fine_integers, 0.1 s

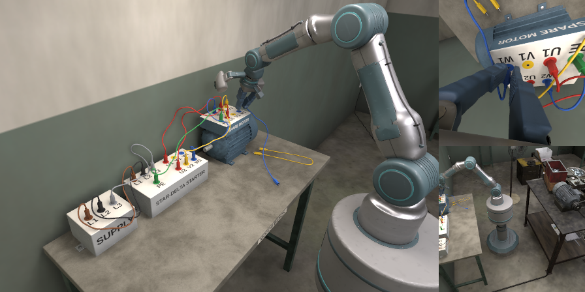R 709 23 231, 40 -5 -91, 22 97 5, 11. Base. Camera -196 765 731, 70 -50 -52, -56 -83 4
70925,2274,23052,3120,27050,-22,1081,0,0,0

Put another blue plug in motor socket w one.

70926,2294,22337,3126,27144,-43,0,-11,-6,4
